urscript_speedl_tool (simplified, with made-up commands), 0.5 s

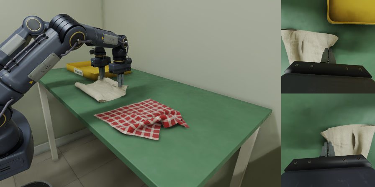R -99 291 884, 3 100 3, -74 4 -67, 2. L -227 291 1025, 3 100 3, 74 -4 67, 2. Base. Camera 340, 1 36 93, 100 -3 0

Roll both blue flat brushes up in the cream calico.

right: speedl(in_tool([0.001, 0.158, -0.106, 0.28, 0.00, -0.01]), a=5)
right: rq_move(254)
left: speedl(in_tool([-0.001, -0.156, -0.106, -0.27, 0.00, 0.00]), a=5)
left: rq_move(251)
set_base([0.000, 0.000, 0.000])
